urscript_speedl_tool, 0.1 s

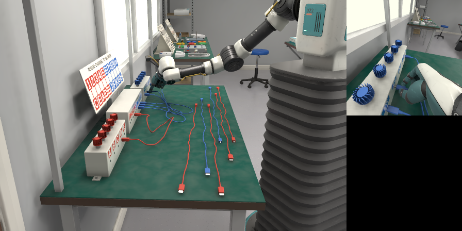R -128 457 1627, -51 86 8, 15 -1 99, 0, tips 14 36 124, 16 56 126, 6 45 63, -10 43 56, -22 42 51. Base. Camera 507, 0 35 94, 100 1 0

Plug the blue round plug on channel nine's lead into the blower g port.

speedl(in_tool([0.013, 0.000, -0.001, -0.07, -0.02, 0.11]), a=5)
rq_move(255)
set_thumb([0.000, 0.000, 0.000])
set_index([0.000, 0.000, 0.000])
set_middle([0.000, 0.000, 0.000])
set_ring([0.000, 0.000, 0.000])
set_little([0.000, 0.000, 0.000])
set_base([0.000, 0.000, 0.00])
